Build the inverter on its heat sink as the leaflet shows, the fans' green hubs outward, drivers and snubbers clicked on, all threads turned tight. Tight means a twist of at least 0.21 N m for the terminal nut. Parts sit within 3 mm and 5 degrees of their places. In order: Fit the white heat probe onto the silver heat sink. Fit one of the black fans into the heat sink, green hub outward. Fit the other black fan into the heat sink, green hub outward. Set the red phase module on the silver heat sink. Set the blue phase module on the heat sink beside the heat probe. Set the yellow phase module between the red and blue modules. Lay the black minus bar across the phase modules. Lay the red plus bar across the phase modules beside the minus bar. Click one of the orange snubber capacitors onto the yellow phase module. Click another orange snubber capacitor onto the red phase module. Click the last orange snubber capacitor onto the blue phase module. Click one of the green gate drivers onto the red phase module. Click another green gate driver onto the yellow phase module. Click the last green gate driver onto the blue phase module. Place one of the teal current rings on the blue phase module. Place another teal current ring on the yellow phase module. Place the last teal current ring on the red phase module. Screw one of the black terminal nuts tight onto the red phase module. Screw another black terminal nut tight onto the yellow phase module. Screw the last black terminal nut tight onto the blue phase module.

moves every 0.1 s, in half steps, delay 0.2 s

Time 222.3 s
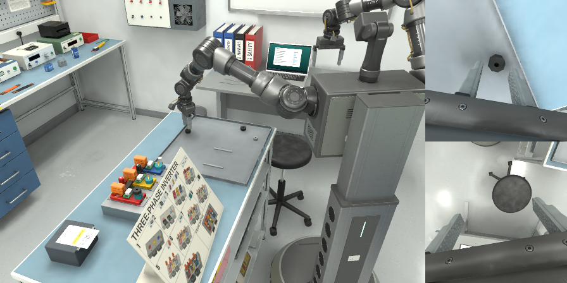C534 R631651626500600500400500495110e681565578 L463723615500600499451501587041e494613573

L502532500500504500500
L502540500
L500534502500502500460
L500522502
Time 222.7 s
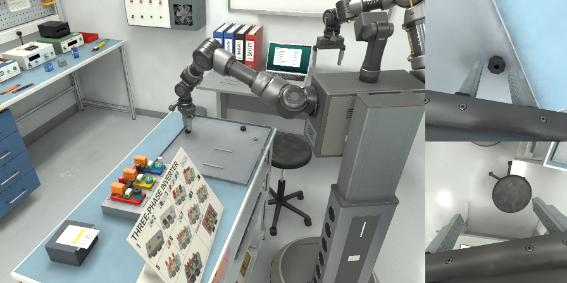C534 R631651626500600500400500495110e681565578 L463726615500600499452501588041e494616574

L500510500
hold
hold
hold
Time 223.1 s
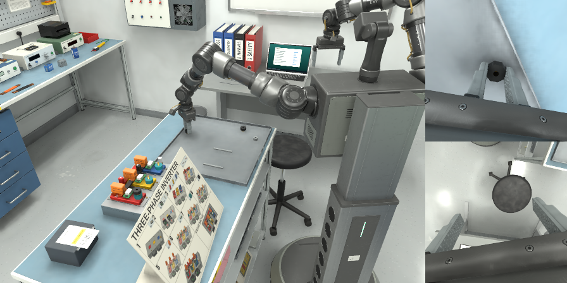C534 R631651626500600500400500495110e681565578 L463731615500600499453501588026e493619575

hold
hold
L499478494500498500500
L497456482500494500500
L487444455500480500500
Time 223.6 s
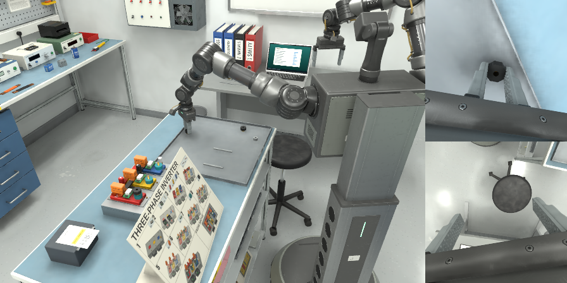C534 R631651626500600500400500495110e681565578 L463731615500600499452501588026e493619575

L480448422500464500500
L472452393500448500500e471460399
L468458379500436500500e473464389
L467462373498424500500
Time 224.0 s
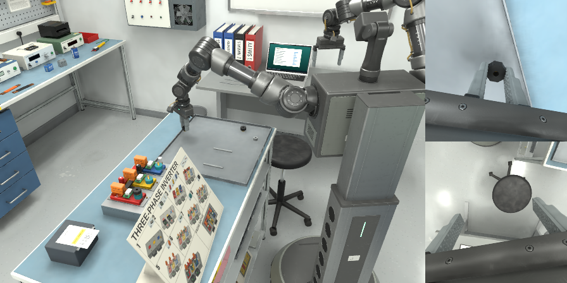C534 R631651626500600500400500495110e681565578 L459719601500600500434500575026e489609559

L469466375498420498500
L469468375498416498500
L470472377498414500500
L468474381498414500500e507482412
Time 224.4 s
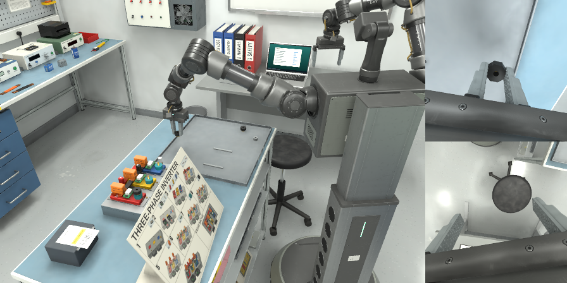C534 R631651626500600500400500495110e681565578 L453713579501600500407501536026e486605541

L468474383498416500500
L468474383498416500500
L468474383500416500500
L468476381500414500500
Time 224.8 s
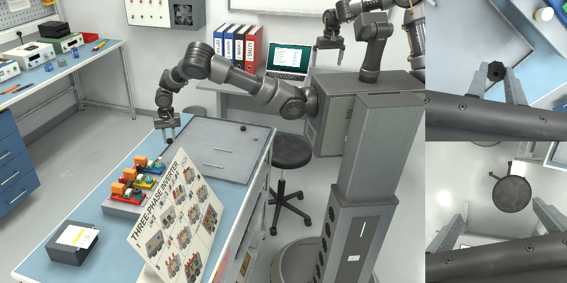C534 R631651626500600500400500495110e681565578 L446707552501600500405501470026e487602517

L468478377500416500500
L467484373498418500500
L465492372498422500500
L468504379500430500500
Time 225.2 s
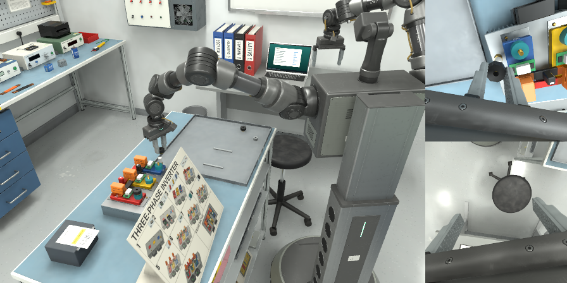C534 R631651626500600500400500495110e681565578 L440703530501600501433501426026e490601505

L472510391500442500500
L477512412498458500500
L483510438498474500500
L491504469498488500500
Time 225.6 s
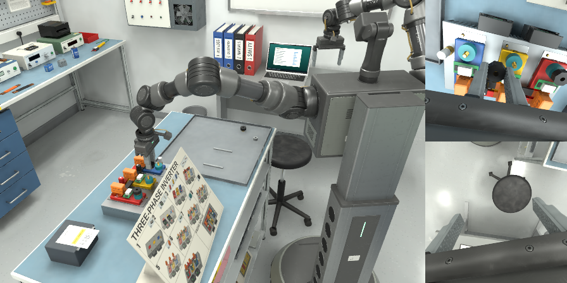C534 R631651626500600500400500495110e681565578 L434704506501600501474502403026e491605493

hold
hold
hold
hold
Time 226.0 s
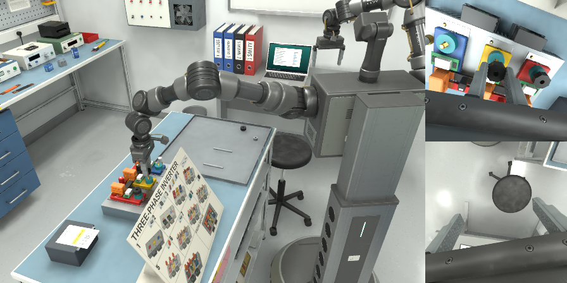C534 R631651626500600500400500495110e681565578 L432705500501600501482501402026e491608491

L500512500e496502503
L500522502e494508503
L502528502
L502526502
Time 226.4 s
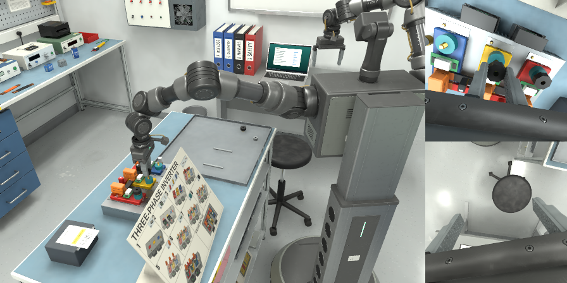C534 R631650626500600500400500495110e681565578 L432706500501600501482501402026e491608491

L502516500
hold
hold
hold
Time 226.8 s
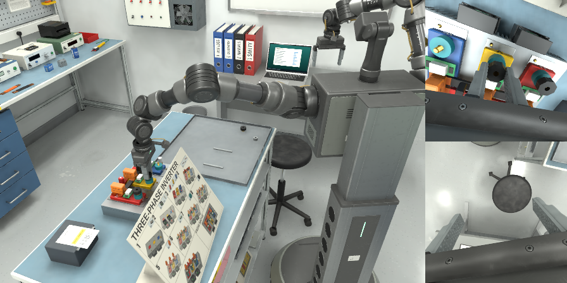C534 R631651626500600500400500495110e681565578 L432710501500600500482500402026e490610491

L502508502502532500500
L502508502502568500500
L502508500500596498500
L502508500500610498500
L502508500500618498500
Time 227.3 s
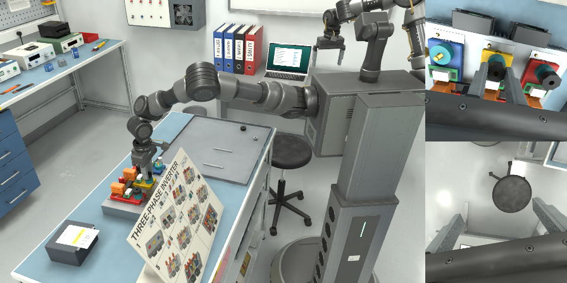C534 R631651626500600500400500495110e681565578 L432710501500600501461501408026e490609493

L502508502500620498500
L502508500500622498500e496482541
L502508500500620498500
L502508500498622498500
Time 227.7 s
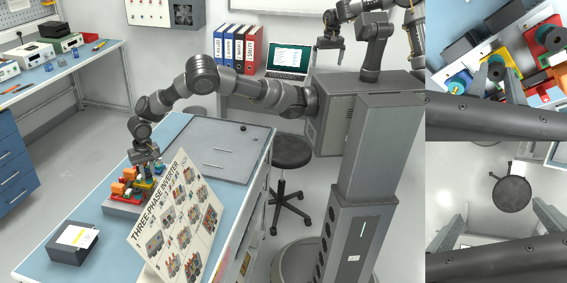C534 R631651626500600500400500495110e681565578 L432710500500600500407500463026e489605498

L502506502498622500500
L502506500500622500500
L502506500500620498500
L502506500498620500500
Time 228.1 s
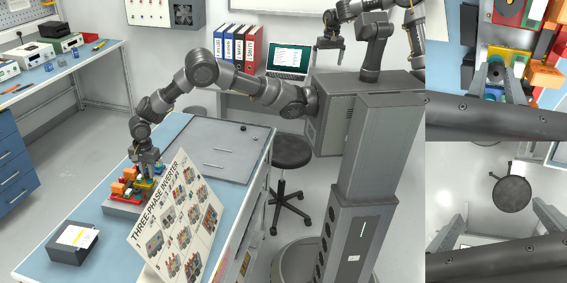C534 R631651626500600500400500495110e681565578 L432710500500600499411500545026e489602506

L502506500500620500500
L502506500500622498500
L502506500498620500500
L502506500498620500500
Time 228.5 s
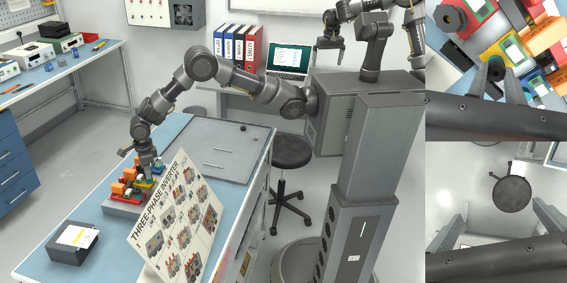C534 R631651626500600500400500495110e681565578 L432710501499600499475500597026e488601513

L502506500498620498500e488516540
L502506500498620498500
L502506500498620500500
L502506500498620500500
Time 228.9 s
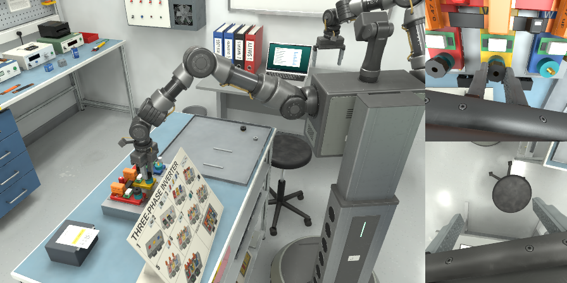C534 R631651626500600500400500495110e681565578 L432710501499600500555501583026e486602520

L502506500498620500500
L502506500498620500500
L502506500498620500500
L502506500500622500500
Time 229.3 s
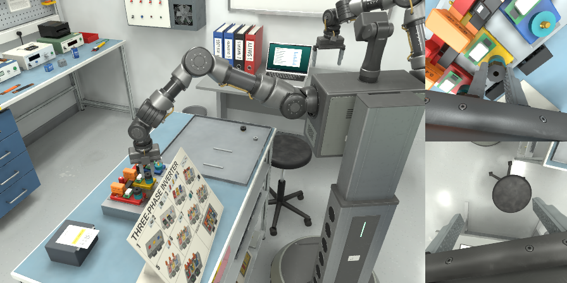C534 R631651626500600500400500495110e681565578 L432710501499600501600501504026e484607527

L502506500500622500500
L502506500500620500500
L502506500500620500500
L502506500500620500500
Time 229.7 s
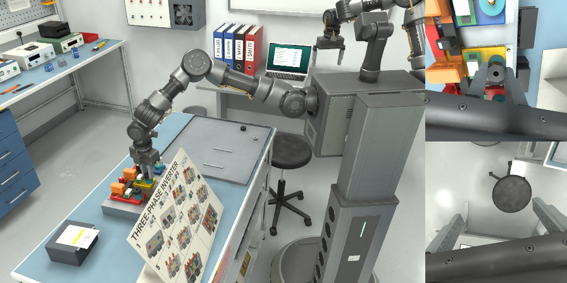C534 R631651626500600500400500495110e681565578 L432710501500600501569501428026e482612531

L502506500500614500500
L502504500500590500500
L502504500500564500500
L500504500500550500500e494524511
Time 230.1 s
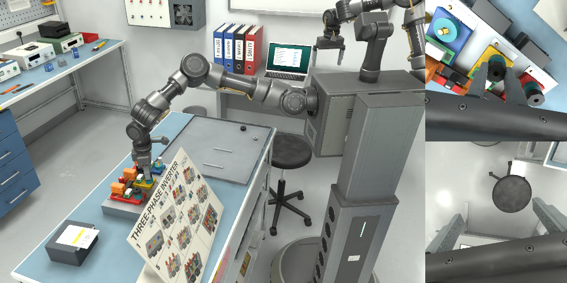C534 R631651626500600500400500495110e681565578 L432710501501600501504501400026e480616534

L500504500500540500511e490540518
L502504500500524500500
hold
hold
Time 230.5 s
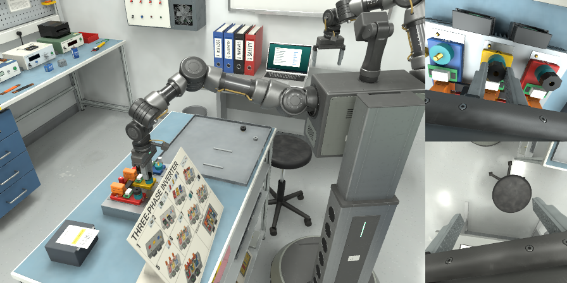C534 R631651626500600500400500495110e681565578 L432710501501600501466501406026e479621536

hold
L500498500
hold
hold
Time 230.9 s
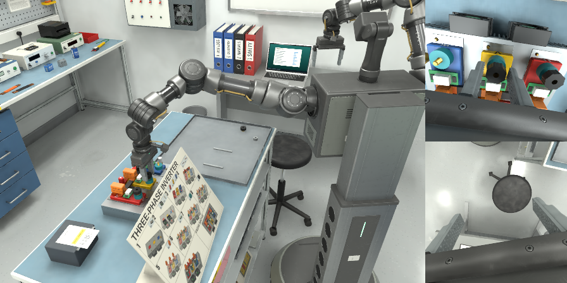C534 R631651626500600500400500495110e681565578 L433711501501600501462501407037e479623537

hold
L500500500500466500500
L502500500500430500500
L502498500500400500500
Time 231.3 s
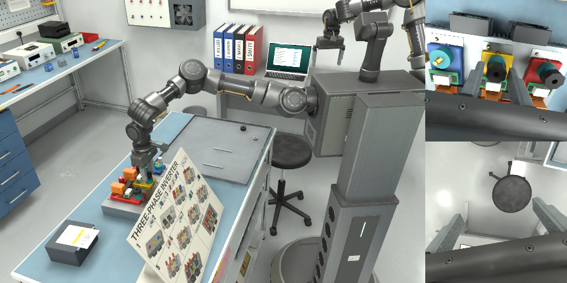C534 R631651626500600500400500495110e681565578 L432711501501600501462501407037e479623537

L500498500500388500500
L500498500500380500500
L500500500500378500500
L502500500500378500500
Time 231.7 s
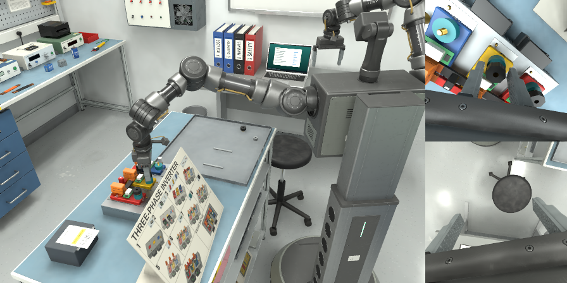C534 R631651626500600500400500495110e681565578 L432711501500600501534501406037e480617534

L500500500498378500500e509476491
L500500500498378500500
L500498500500380500500
L500498500500378502500
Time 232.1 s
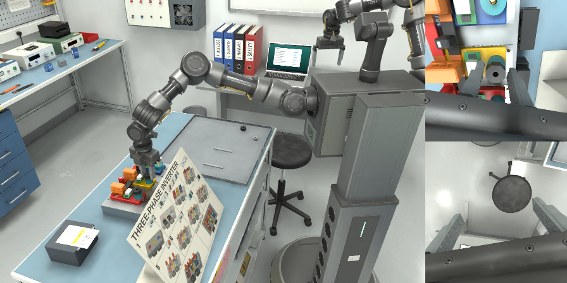C534 R631651626500600500400500495110e681565578 L432711501500600501590501456037e481613532

L502500500500378500500
L500498500500378500500
L500500500500380500500
L500500500498378500500
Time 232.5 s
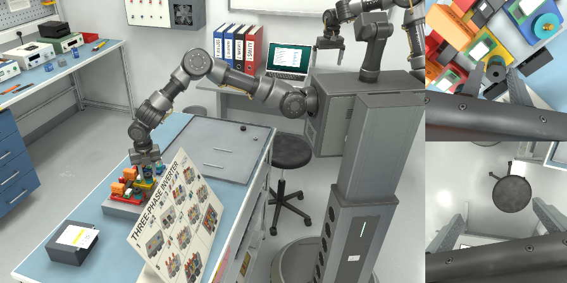C534 R631651626500600500400500495110e681565578 L432711501499600500592501540037e484608527

L502500500498378500500e507486479
L502498500500378500500
L500498500500378500500
L500498500500380500500
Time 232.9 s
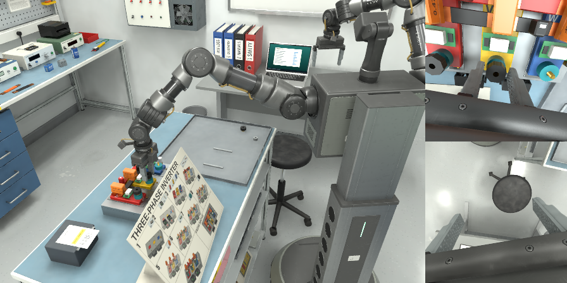C534 R631651626500600500400500495110e681565578 L433711501499600499529501596037e485604522

L500500500498378500500
L500500500498378500500
L500500500500378500500
L500498500500378500500e503502469
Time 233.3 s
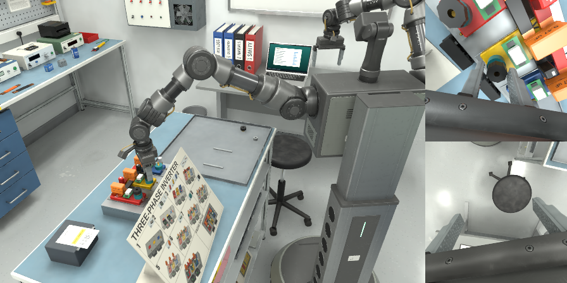C534 R631651626500600500400500495110e681565578 L432711501500600499437501578037e487602513

L502498500500378500500
L502500500500378500500
L500500502500380500500
L500500500500378500500
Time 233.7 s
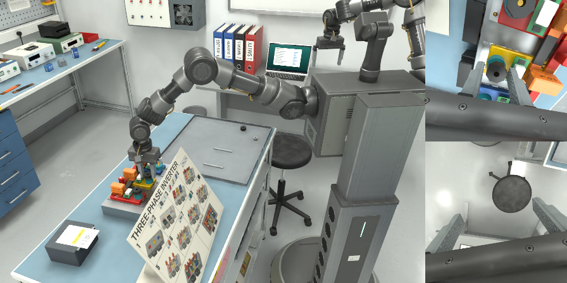C534 R631651626500600500400500495110e681565578 L432710500501600499401501513037e488602508

L500500500500378498500
L500500500500378498500
L500500500500378500500e502516471
L500500502500378500500
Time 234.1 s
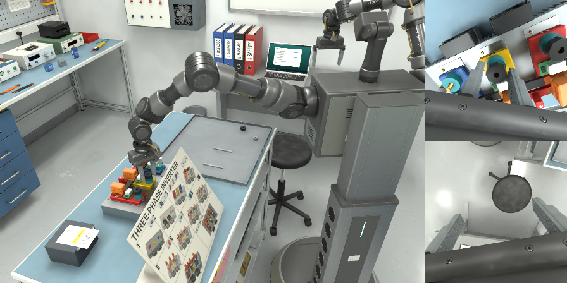C534 R631651626500600500400500495110e681565578 L433711501501600501426501433037e489605499

L502498500500382500500
L502498500500392500500
L500500500500412500463e500530470
L500500500500446500500
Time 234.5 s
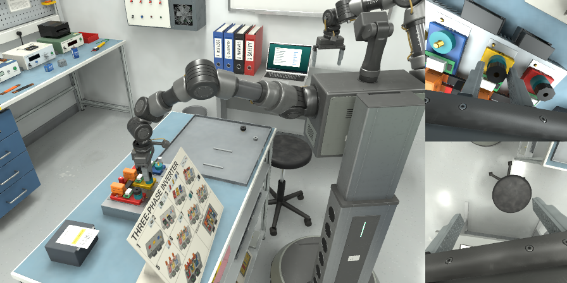C534 R631651626500600500400500495110e681565578 L433711501500600501502501400037e490609493

Le498518488
hold
hold
L500500500500500500500
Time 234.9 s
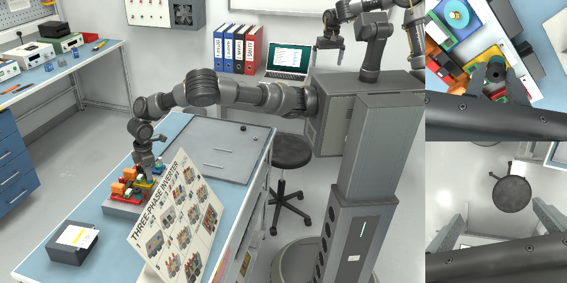C534 R631651626500600500400500495110e681565578 L432711501500600501543501410027e490613488

hold
hold
L500500500500534500500
L502500500500570500500
L502500500500600500500
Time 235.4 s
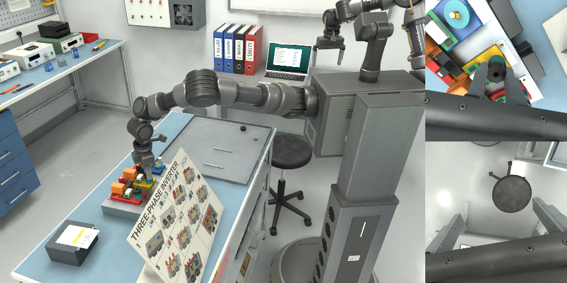C534 R631651626500600500400500495110e681565578 L432711501500600501542501409026e490613488

L500500500500612500500
L502500500500620500500
L502500500498622500500
L502500500500622500500
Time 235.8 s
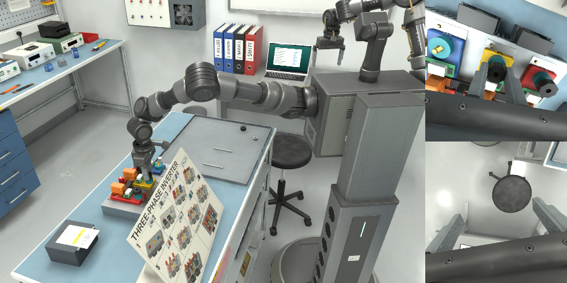C534 R631651626500600500400500495110e681565578 L432711501501600501472501404026e490609492

L502500500500622500500
L502500500500622500500
L502500502500622500500
L502500502500622500500
